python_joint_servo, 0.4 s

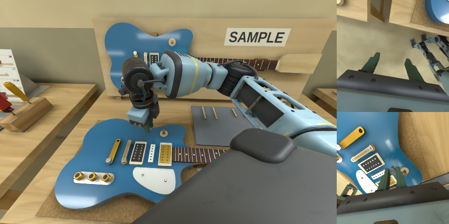R joints 114 33 -79 112 -88 100 -140, 447 -117 961, -1 -1 -100, 63 -78 0, 16. L joints 130 85 -81 126 104 -107 8, 354 400 1031, 0 1 -100, -59 -81 0, 70. Torso joints 396. Base. Head -32 45. Camera 187 -43 1302, 60 -37 -71, -53 -85 0
right.servo_j([1.997, 0.571, -1.374, 1.951, -1.543, 1.750, -2.442])
right.gripper.move(0.016)
left.servo_j([2.272, 1.476, -1.412, 2.205, 1.816, -1.865, 0.133])
left.gripper.move(0.070)
torso.move(0.396)
base.move(0.000, 0.000, 0.000)
head.move(-0.557, 0.785)

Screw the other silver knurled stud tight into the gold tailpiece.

right.servo_j([2.012, 0.276, -1.402, 1.649, -1.600, 1.732, -2.733])
right.gripper.move(0.008)
left.servo_j([2.273, 1.476, -1.411, 2.205, 1.818, -1.866, 0.133])
left.gripper.move(0.069)
head.move(-0.555, 0.785)
